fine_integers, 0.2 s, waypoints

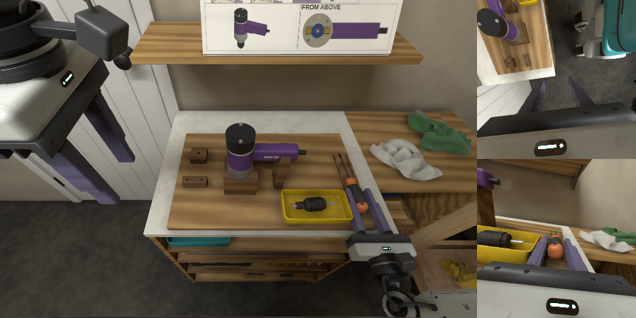R 435 -324 38, 100 0 -3, 0 -100 0, 42. L 319 176 305, 0 0 -100, -100 0 0, 60. Base. Head 0 52. Camera 145 0 564, 62 0 -79, 0 -100 0
43497,-32397,3836,22582,22,21812,4222,31921,17578,30480,-22163,22256,-32,5993,0,0,0,16,9075

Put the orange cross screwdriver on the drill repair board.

43510,-32390,3857,22576,22,21823,4222,31921,17578,30495,-22156,22261,-35,5993,3,6,3,21,9054
